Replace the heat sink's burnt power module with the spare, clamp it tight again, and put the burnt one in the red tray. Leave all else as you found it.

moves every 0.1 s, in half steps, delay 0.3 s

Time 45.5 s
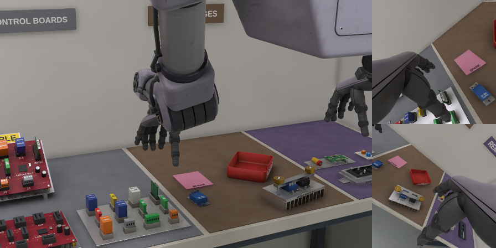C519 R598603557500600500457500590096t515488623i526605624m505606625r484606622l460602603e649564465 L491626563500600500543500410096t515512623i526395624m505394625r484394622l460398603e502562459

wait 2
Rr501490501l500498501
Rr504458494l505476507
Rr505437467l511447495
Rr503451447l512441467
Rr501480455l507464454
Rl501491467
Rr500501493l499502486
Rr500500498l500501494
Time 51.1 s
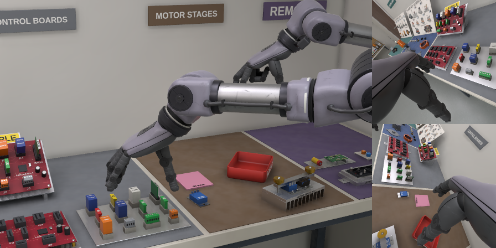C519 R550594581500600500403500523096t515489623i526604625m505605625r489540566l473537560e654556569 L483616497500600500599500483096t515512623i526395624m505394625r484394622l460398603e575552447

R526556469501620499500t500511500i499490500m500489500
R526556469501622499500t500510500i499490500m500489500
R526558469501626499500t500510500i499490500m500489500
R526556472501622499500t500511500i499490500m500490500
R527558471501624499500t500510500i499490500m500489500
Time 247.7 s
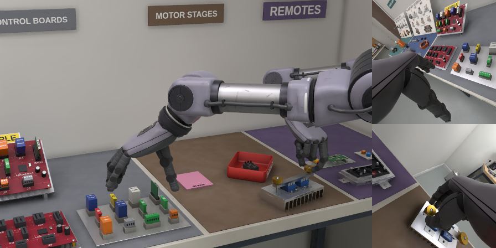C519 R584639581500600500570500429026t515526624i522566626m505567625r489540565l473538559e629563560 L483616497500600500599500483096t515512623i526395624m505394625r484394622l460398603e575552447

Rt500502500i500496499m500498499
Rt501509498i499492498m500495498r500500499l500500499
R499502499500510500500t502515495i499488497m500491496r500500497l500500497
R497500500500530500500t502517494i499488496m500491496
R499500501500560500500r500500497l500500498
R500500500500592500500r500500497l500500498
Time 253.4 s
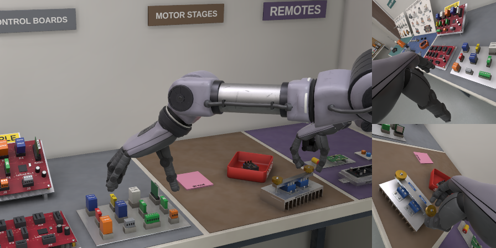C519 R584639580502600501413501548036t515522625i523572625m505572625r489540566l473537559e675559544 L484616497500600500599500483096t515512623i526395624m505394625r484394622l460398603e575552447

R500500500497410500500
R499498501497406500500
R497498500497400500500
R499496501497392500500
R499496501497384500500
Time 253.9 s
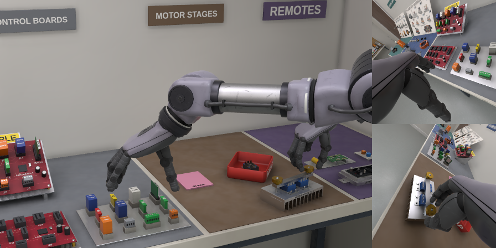C519 R584639581500600502404501471036t515522625i523572625m505572625r489540566l473537559e674550565 L484616497500600500599500483096t515512623i526395624m505394625r484394622l460398603e575552447

R499496501497376497500
R497498500497372497500
R497498500497372497500
R499498499500374497500
R499498499500380497500t500503500i500498500m500499501
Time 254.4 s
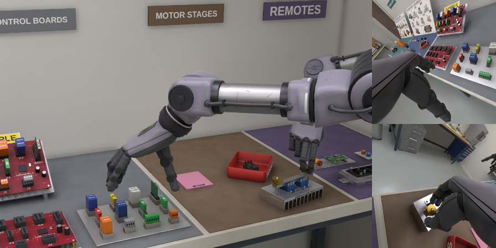C519 R584639581499600501472501404036t515522625i523572625m505572625r489540566l473537559e655551575 L484616497500600500599500483096t515512623i526395624m505394625r484394622l460398603e575552447

R499498499500406497500t500506500i499495500m500496501
R497498500500432497500t500506500i499495500m500495500
R500504503501466496500t500505500i499495500m500494500
R500508500t500505500i499494500m500494500
R500508500t500505500i499494500m500495500
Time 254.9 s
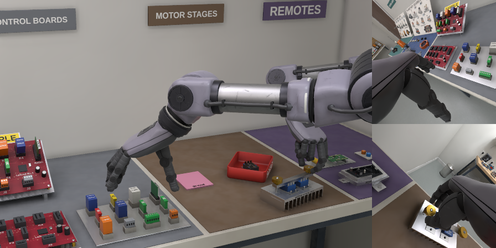C519 R584639581498600500563501423029t515526625i522569626m505570626r489540566l473537559e631562562 L483616497500600499599500483096t515512623i526395624m505394625r484394622l460398603e575552447

R500502500500500500500t500501500i500499500m500499500
Rt501508497i500497498m500497498r500500499l500500499
Rt502515495i499493497m500493497r500500497l500500498
R500502500500504500500t502519493i499490497m500491496l500500497
R500500500500524500500r500500497
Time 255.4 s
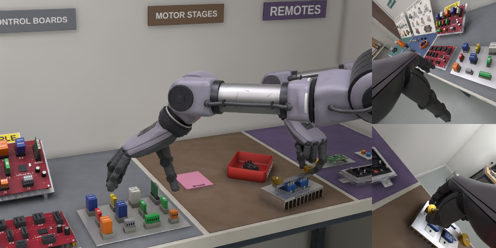C519 R584640581500600500571500429021t515529625i522565626m505565626r489540566l473537559e627563559 L484616497500600500599500483096t515512623i526395624m505394625r484394622l460398603e575552447

R500500500500550500500r500500497l500500498
R501500499500582500500t502517495l500500498
R501500499500608500500r500500497l500500498
R501500499500624500500
R501500499500626500500r500501497l500501498
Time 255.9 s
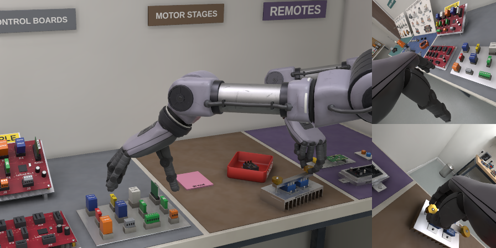C519 R584640581500600500558500419018t515531624i522564625m505564625r489540562l473537556e629562561 L484616497500600500599500483096t515512623i526395624m505394625r484394622l460398603e575552447

R501500499499626501500
R500500500500624503500
R500500500500618503500r500501498l500501498
R500500500500610503500
R500502500501604501500
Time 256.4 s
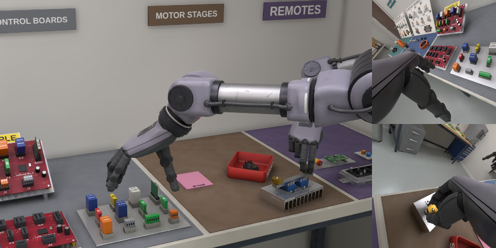C519 R584640581502600500450501413018t515531624i522564625m505563625r488541557l473538553e653553574 L484616497500600500599500483096t515512623i526395624m505394625r484394622l460398603e575552447

R500500500503594503500
R499500499503588503500
R499500499503588503500
R499500499503590500500
R499500499503592500500
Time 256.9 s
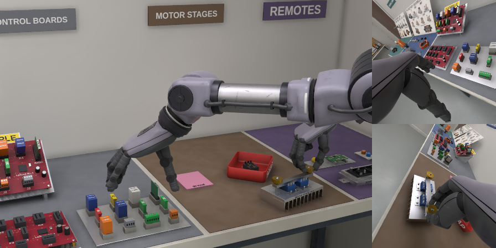C519 R584640581501600499401501487018t515531624i522564625m505563625r488542556l472539551e673550566 L484616497500600500599500483096t515512623i526395624m505394625r484394622l460398603e575552447

R499500499503598500500
R499502499503604500500
R499502499503614500500
R499500501501624499500
R499500501503626497500
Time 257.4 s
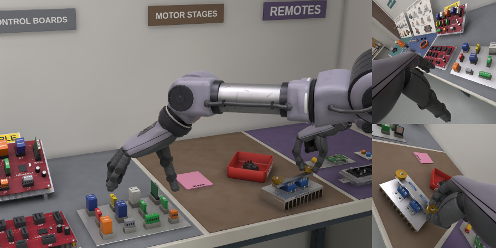C519 R584640580500600498423501564018t514531624i522564625m505564625r488542556l472539551e675559544 L484616497500600500599500483096t515512623i526395624m505394625r484394622l460398603e575552447

R500500500501628496500
R500500500501626496500
R500500500500624497500
R500500500500624497500
R500500500500626497500
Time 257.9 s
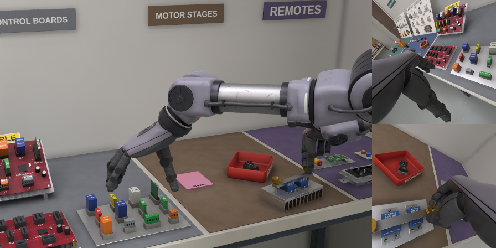C519 R584640581499600499520501598018t514531624i522563625m505563625r488542556l472539551e656568529 L483616497500600500599500483096t515512623i526395624m505394625r484394622l460398603e575552447

R499500499499606496500
R499500499499576496500t502515496i499492498m500493498r500501500l500501500
R500498497499542499500t501506498i500497499m500497499
R500496497499516499500t500499500i500501500m500500499r500499500l500499500
R500496497499504499500m500500499r500499500l500499500
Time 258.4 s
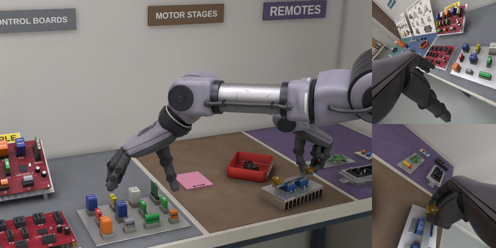C519 R583641581499600501593501536018t514531624i522564625m505564625r488542556l472539551e631570536 L484616497500600500599500483096t515512623i526395624m505394625r484394622l460398603e575552447

Rm500501500
Rt500499500i500500499
Rt500498500i500502500m500502500
Rt500494500i501506500m500506500r500499502l500500502
Rt501493500i501507500m500507500r500499505l500499504
Ri500504500m500504500r500498506l500499505
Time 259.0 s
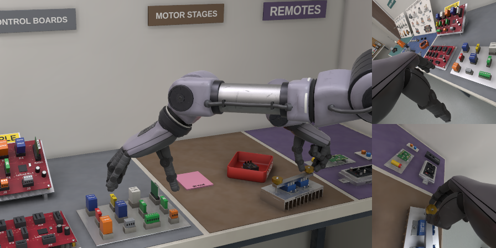C519 R584640581500600500597500524022t514529624i522566625m505566625r488542556l473539551e628569539 L484616497500600500599500483096t515512623i526395624m505394625r484394622l460398603e575552447

R500500500500498500500r500499506l500499505
R500500500500480500500r500500505l500500504
R500500500500458500500l500500503
R501500499500424500500r500500502
R500498500500394500500
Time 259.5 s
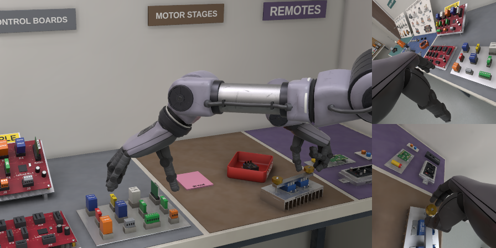C519 R583640581500600500597500524036t515522624i523573625m505572625r489540562l473538556e628569539 L484616497500600500599500483096t515512623i526395624m505394625r484394622l460398603e575552447

R501498499500378500500
R501496499501374501500
R501496499501374501500
R501498499501374501500
R501500499501374501500
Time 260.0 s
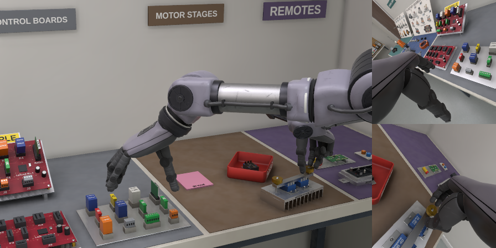C519 R583640581500600499558501582036t515521624i523572625m505572625r489540566l473538559e642570531 L484616497500600500599500483096t515512623i526395624m505394625r484394622l460398603e575552447

R501500499500374503500
R501500499499376501500
R501498501499384501500
R500498503499392504500
R500496503499402504500
